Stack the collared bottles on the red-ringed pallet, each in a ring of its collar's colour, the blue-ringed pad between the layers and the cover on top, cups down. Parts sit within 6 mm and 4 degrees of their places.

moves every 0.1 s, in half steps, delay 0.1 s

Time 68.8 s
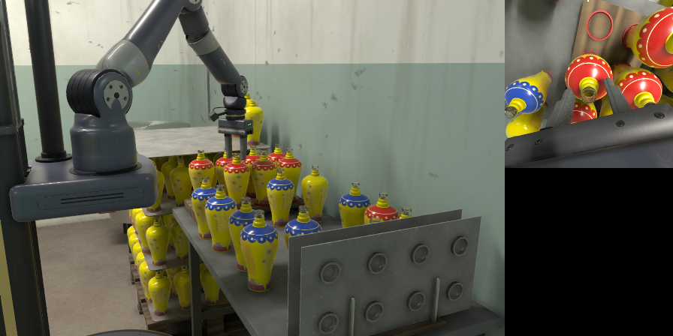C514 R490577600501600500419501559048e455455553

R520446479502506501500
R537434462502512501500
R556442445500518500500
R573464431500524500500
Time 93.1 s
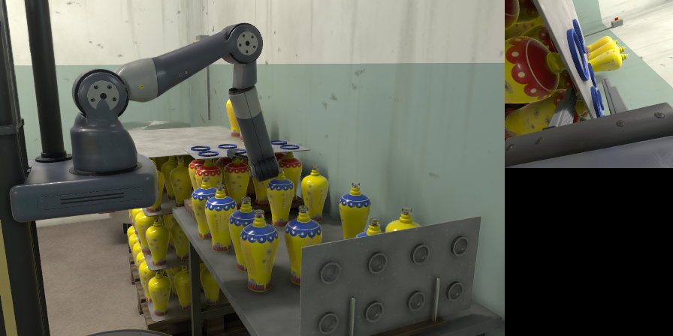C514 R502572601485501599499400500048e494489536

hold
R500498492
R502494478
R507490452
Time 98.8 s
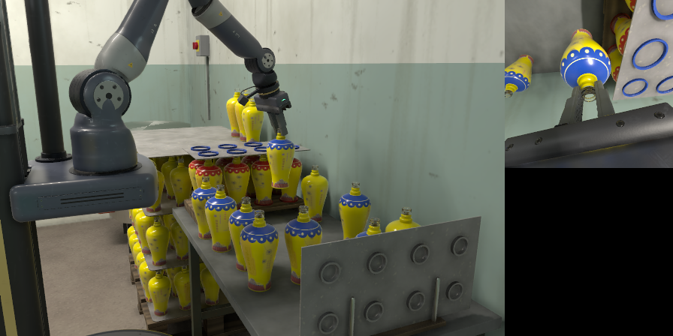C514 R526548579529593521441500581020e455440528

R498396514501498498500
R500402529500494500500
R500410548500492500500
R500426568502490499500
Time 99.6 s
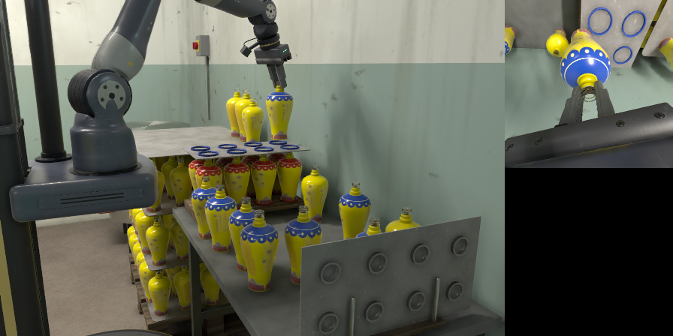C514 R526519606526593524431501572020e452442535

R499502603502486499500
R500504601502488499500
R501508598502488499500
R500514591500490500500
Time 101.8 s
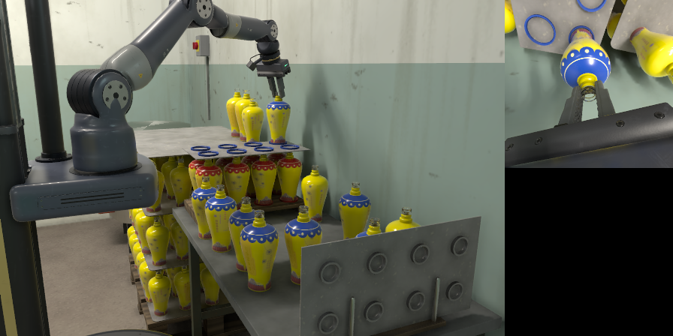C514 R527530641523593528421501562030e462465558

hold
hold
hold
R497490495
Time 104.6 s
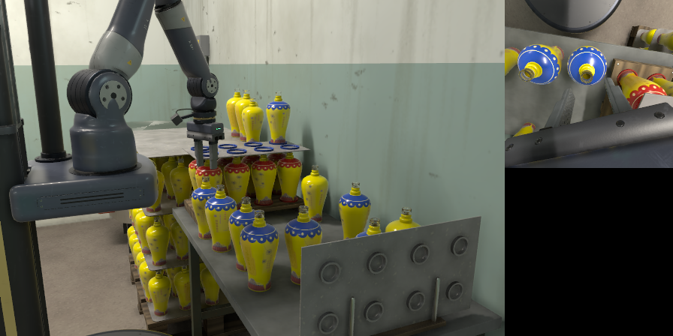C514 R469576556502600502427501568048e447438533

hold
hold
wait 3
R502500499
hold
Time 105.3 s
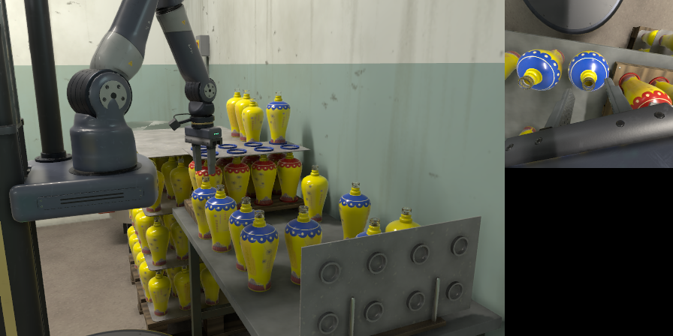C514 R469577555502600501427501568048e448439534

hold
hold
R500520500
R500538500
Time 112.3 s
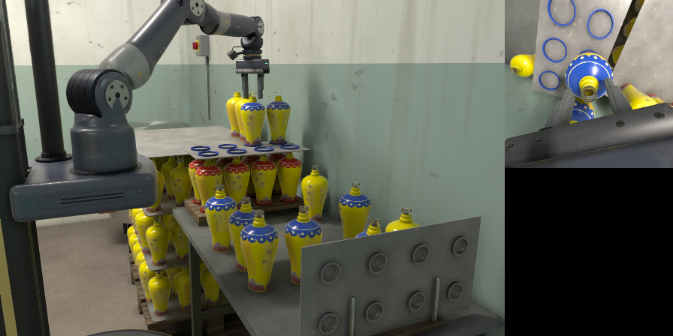C514 R504530631502600501417501556048e456462560

R486472475
R470476450
R456492426
R453516415500502500500
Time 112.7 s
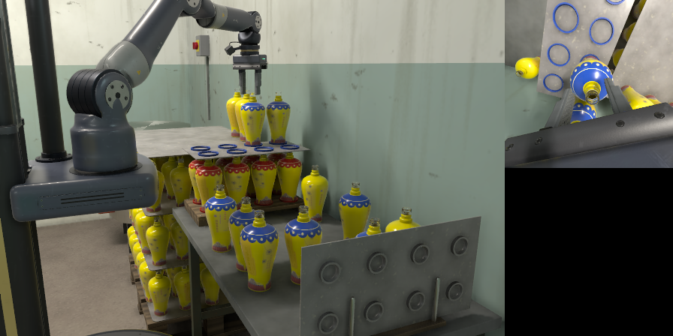C514 R500526624502600502417501556048e450451552

R454538411
R459548412499502502500
R464550412498504501500
R466550410498506499500
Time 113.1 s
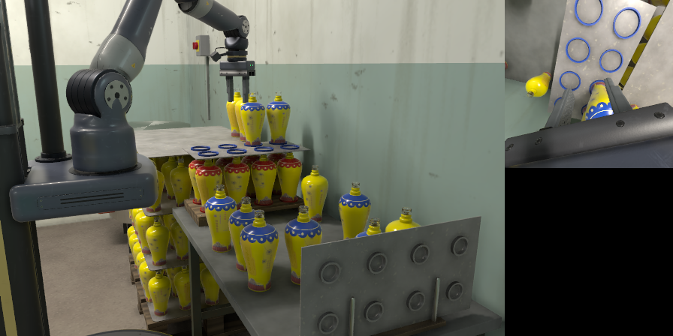C514 R490535606501600502418500557048e444441540

R468550411500506500500
R473552408499508502500
R477552407498510501500
R479554407498510501500
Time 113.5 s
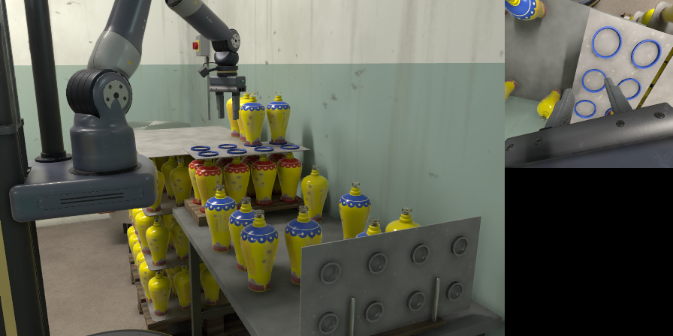C514 R483546586501600501421500561048e441436531

R483552408499512502500
R488552408500516500500
R490552406500518500500
R494550407498518499500
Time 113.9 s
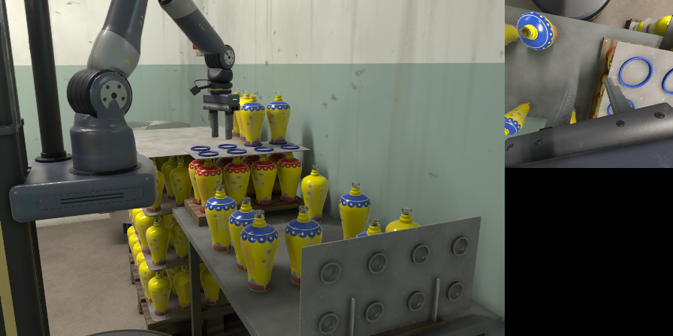C514 R480558566501600501428500569048e442434526

R499550404498522499500
R503552405500524500500
R504550408500526500500
R506546415498528499500
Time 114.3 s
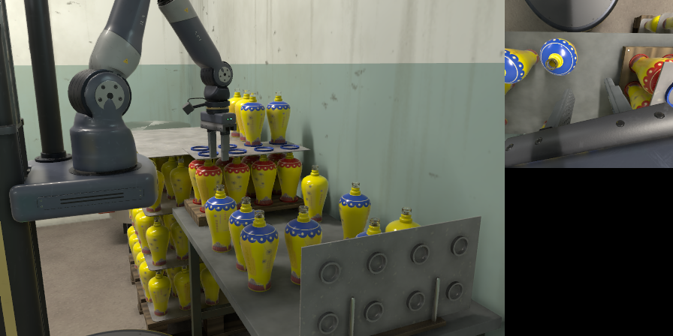C514 R480570546501600501441500580048e449436523

R507536429498524499500
R505526452500516500500
R503514472500510500500
hold
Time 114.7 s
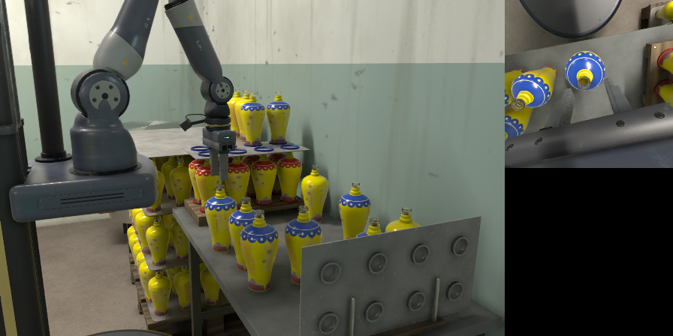C514 R481577533500600500454500589048e456438520

hold
hold
hold
hold
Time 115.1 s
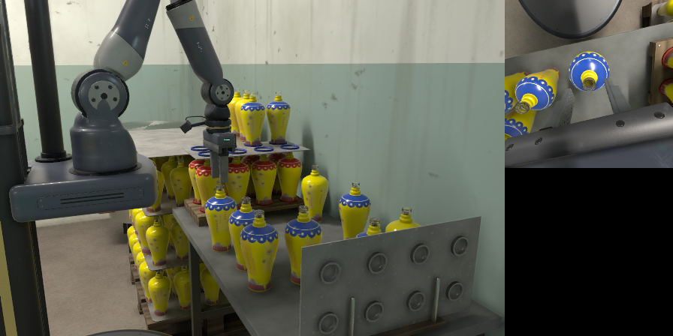C514 R481577532501600500455500589048e456438520

R500502500
hold
R500500500
hold
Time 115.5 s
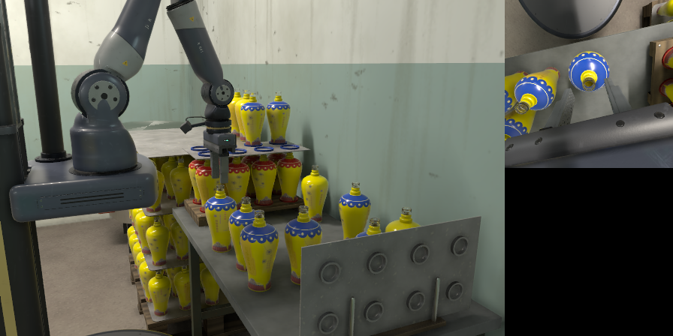C514 R481577532501600500455500589048e456439520

hold
R501518498
R501538498
R500540500
R500528500
R501514498
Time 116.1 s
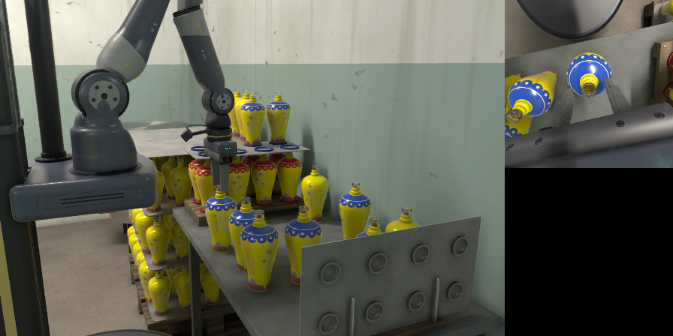C514 R481585532500600500455500589048e464444524

hold
hold
hold
R498500499500500500460
R500500500500500500460
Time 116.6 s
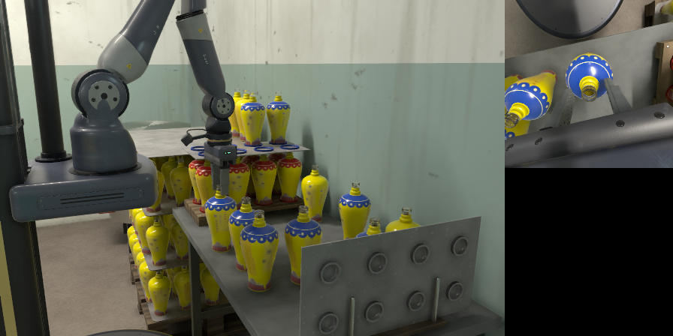C514 R481586532501600500455500589048e464444524

R500500500500500500460
R501500498500500500466
hold
hold
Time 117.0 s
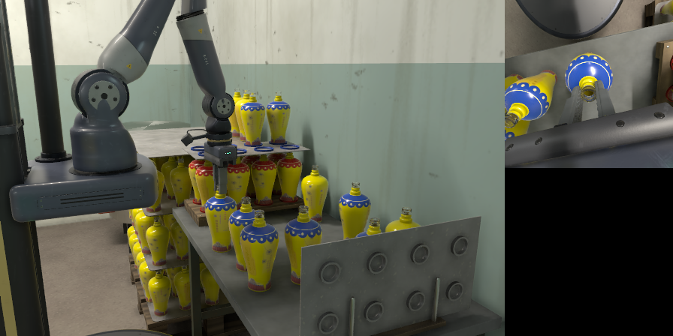C514 R481586532501600500455500589021e465444524

R498490499
R498478499
R498452499
R500422500
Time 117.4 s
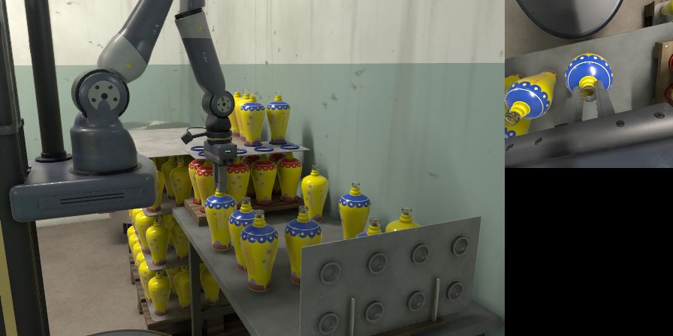C514 R481583532500600500455500589020e460441522

R499402502
R501392504500498500500
R499390510500496500500
R499394520501492498500
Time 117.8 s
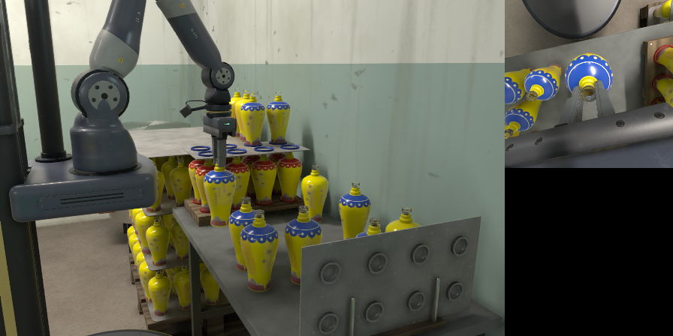C514 R481561533500600499454500589020e438430512

R499396533502488499500
R501402542502486501500
R501408556500484500500
R500420568501480498500
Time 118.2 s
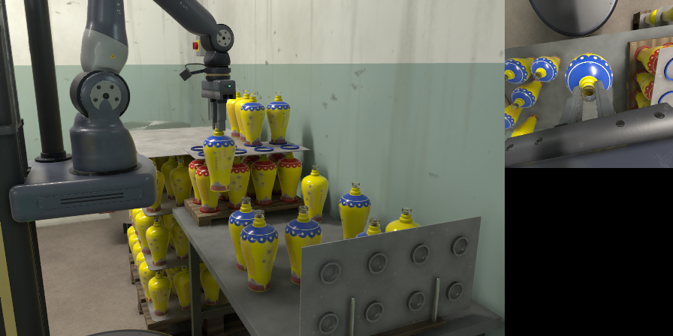C514 R481539541500600500446500584020e425427505

R500430583501476498500
R500444591502476501500
R500458599502476501500
R500472601500476500500
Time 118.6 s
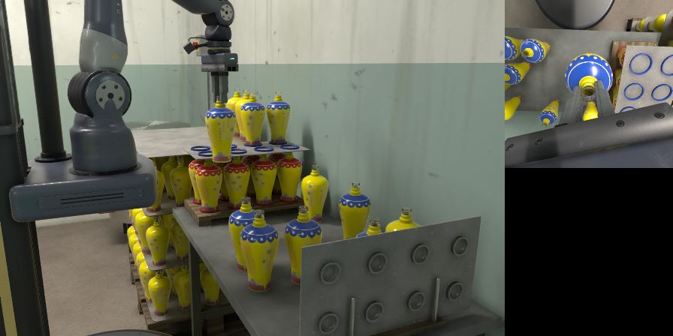C514 R481525560501600500432500574020e426427510

R500482606500478500500
R500490606502480501500
R500494608502482501500
R499496605502484501500
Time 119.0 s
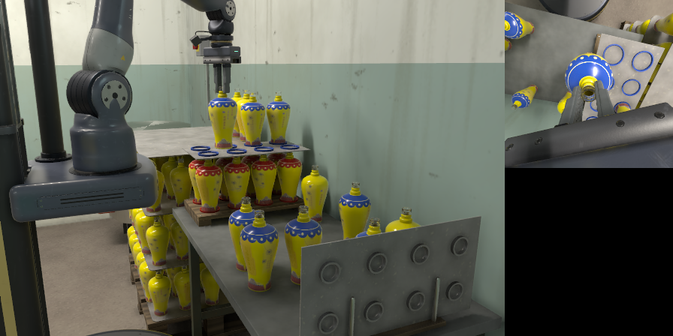C514 R481522584500600500421501561020e434431524

R498498607502484499500
R500500608501484498500
R500502601500488500500
R499508597502490501500
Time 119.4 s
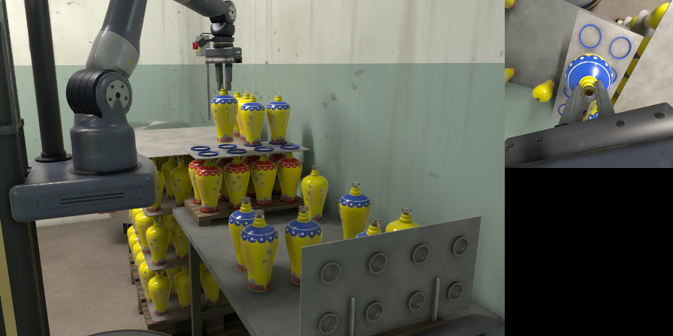C514 R481522607501600499414501552020e439439540

R499512579502490501500
R499514549
R500510523
hold
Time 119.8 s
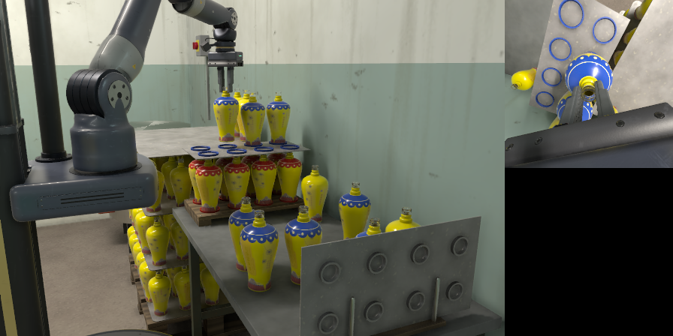C514 R481525622500600500412500547020e442446550

hold
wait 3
R499496496
hold
R499496496
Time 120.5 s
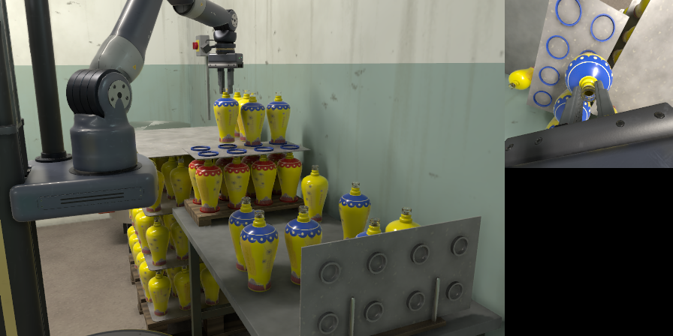C514 R481526623500600500412500547020e442446550

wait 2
R501506498
R501516498
R501518498
R501516498
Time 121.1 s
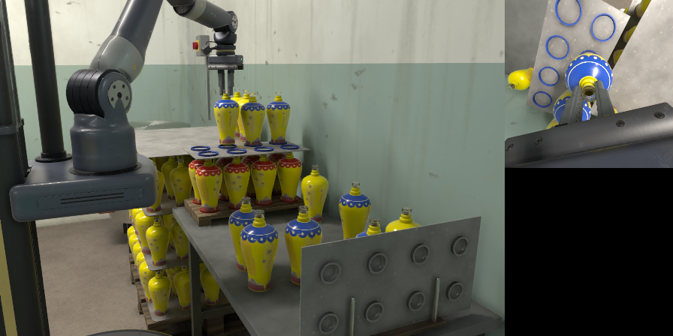C514 R482528623500600500412500547020e443447551

hold
R499500498
hold
hold
R499498498500498500527
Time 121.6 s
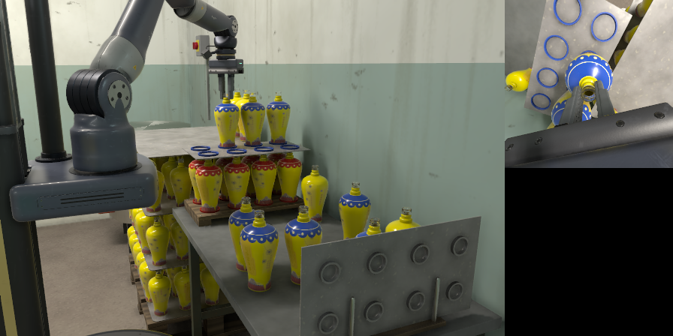C514 R482530623500600500412500547020e443447551

hold
hold
hold
hold
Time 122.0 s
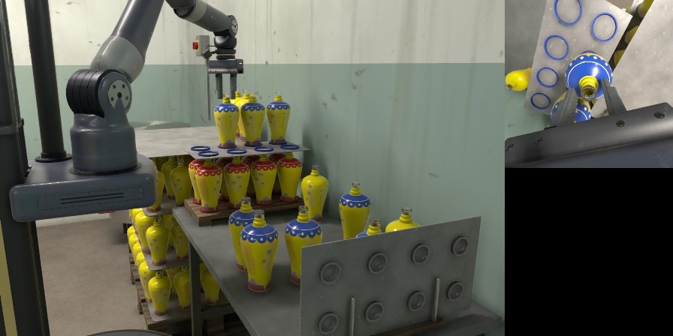C514 R482530623500600500411500546048e443447551

hold
R499490496
R500476494
R504460478500504500500
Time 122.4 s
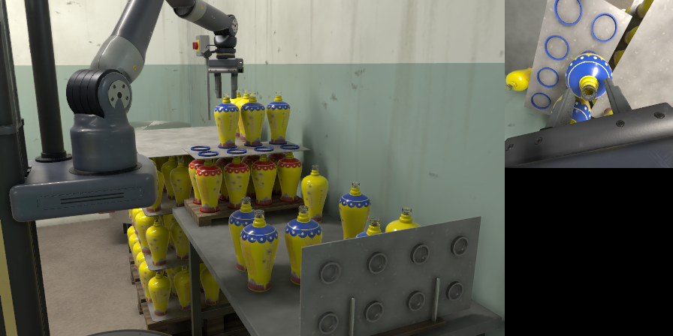C514 R482528622500600500411500546047e443447550

R507450450500508500500
R511464422500510500500
R513498404500512500500
R515528398500514500500
